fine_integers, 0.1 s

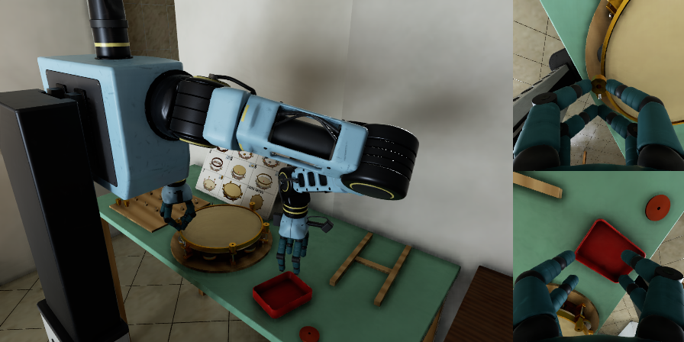R 323 -242 113, 0 0 -100, -92 -39 0, 56, tips 19 -36 131, 19 36 131, -19 35 131, -19 -36 131. L 228 107 116, 0 0 -100, 92 -39 0, 13, tips 19 15 130, 19 -15 130, -19 -6 128, -19 5 128. Base. Camera -268 -658 651, 68 62 -38, 67 -74 0
32321,-24208,11260,26166,-17325,-21,5558,1857,-3612,13073,1857,3566,13103,-1857,3546,13084,-1857,-3579,13110,22837,10721,11630,26213,17287,-93,1348,1905,1511,12998,1857,-1457,13018,-1857,-596,12828,-1857,483,12835,0,0,0

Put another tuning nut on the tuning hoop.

32323,-24248,11238,26170,-17327,-25,5549,1857,-3630,13074,1857,3562,13097,-1857,3560,13089,-1857,-3594,13113,21178,6209,11703,26300,17165,-102,56,1899,214,12497,1857,647,12018,-1857,807,12030,-1857,-921,12037,13,-21,-1
